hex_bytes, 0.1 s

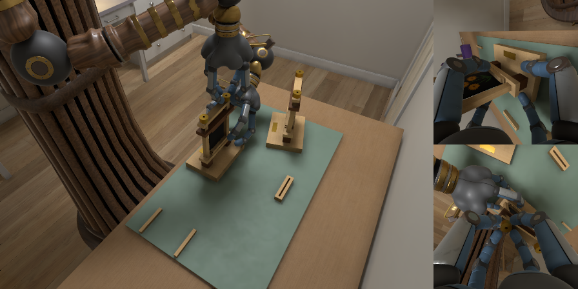R 20 486 675, 0 100 0, -64 0 -77, 31, tips 0 -25 179, 25 0 178, 0 25 179, -25 0 178. L 15 643 673, -45 57 -69, -37 58 73, 89, tips 0 54 179, 54 0 178, 0 -54 179, -55 0 179. Base. Camera 720, -1 72 70, 100 2 0

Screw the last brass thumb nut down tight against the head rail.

8008017FB7FF8016BAD6D800800800800800800800800800800800800800800800800800800824800800800800800800800800800800800800800800800
